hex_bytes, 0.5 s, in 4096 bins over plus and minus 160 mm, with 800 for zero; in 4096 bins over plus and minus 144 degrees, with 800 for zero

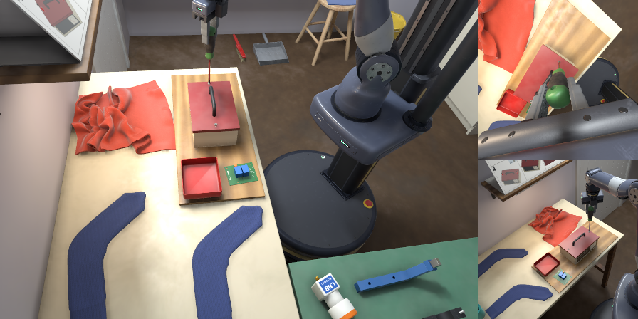R -42 560 867, -2 100 0, 49 1 87, 32. Base. Camera 843, 6 80 60, 100 -8 0

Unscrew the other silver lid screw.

7D47EA7FC7FF80047EFE6800800800
